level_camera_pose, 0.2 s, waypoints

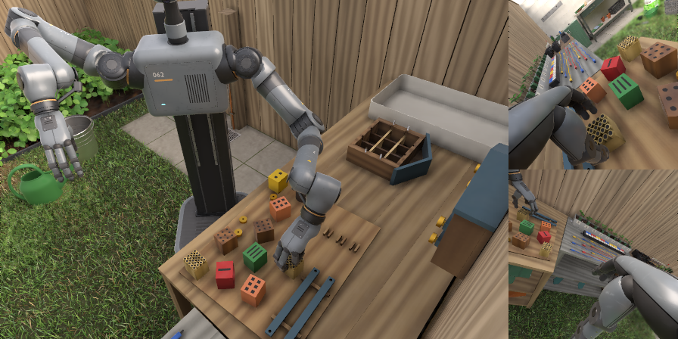R -518 623 727, 1 100 0, 37 -1 -93, 96, tips 17 -13 122, 29 106 123, 6 107 125, -18 107 121. L 58 867 571, 0 100 2, 70 -1 72, 58, tips 16 -10 123, 27 -84 124, 6 -84 124, -13 -40 67. Base. Camera 946, -4 68 73, 100 5 0
R371656432501600500537499407096t500500500i500500500m500500500r500500500 L515717393500600502570499572058t500500500i500500500m500500500r500500500 B500500500

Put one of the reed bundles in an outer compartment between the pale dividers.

L514719393500600501570499572058r500499500
